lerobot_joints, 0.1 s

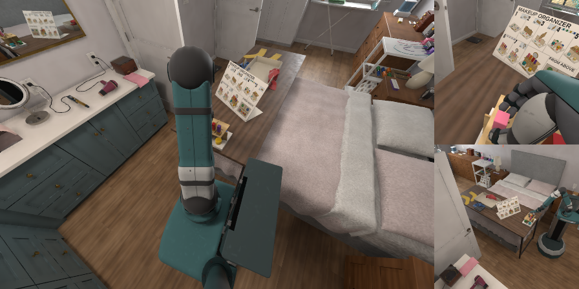R joints 70 25 129 -17 43, 268 -473 1000, 46 -7 -88, -23 -97 -4, 28, tips 15 25 124, 21 68 125, 4 68 125. Torso joints 707. Base. Head -70 55. Camera -35 105 1648, 20 -54 -82, -94 -34 0
{"j1.pos": 70.0, "j2.pos": 24.7, "j3.pos": 129.0, "j4.pos": -16.8, "j5.pos": 43.3, "grip.pos": 29, "thumb_x.pos": 15.0, "thumb_y.pos": 25.4, "thumb_z.pos": 124.0, "index_x.pos": 20.9, "index_y.pos": 68.3, "index_z.pos": 125.0, "middle_x.pos": 4.5, "middle_y.pos": 68.0, "middle_z.pos": 125.1, "t1.pos": 707.1, "forward.pos": 0.0, "left.pos": 0.0, "turn_left.pos": 0.0, "pan.pos": -70.0, "tilt.pos": 54.9}

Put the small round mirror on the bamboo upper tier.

{"j1.pos": 69.6, "j2.pos": 20.2, "j3.pos": 129.4, "j4.pos": -12.7, "j5.pos": 43.4, "grip.pos": 29, "thumb_x.pos": 14.9, "thumb_y.pos": 25.3, "thumb_z.pos": 123.9, "index_x.pos": 21.3, "index_y.pos": 68.5, "index_z.pos": 125.0, "middle_x.pos": 4.5, "middle_y.pos": 67.7, "middle_z.pos": 125.2, "t1.pos": 707.2, "forward.pos": 0.1, "left.pos": 0.0, "turn_left.pos": 0.0, "pan.pos": -69.9, "tilt.pos": 54.9}
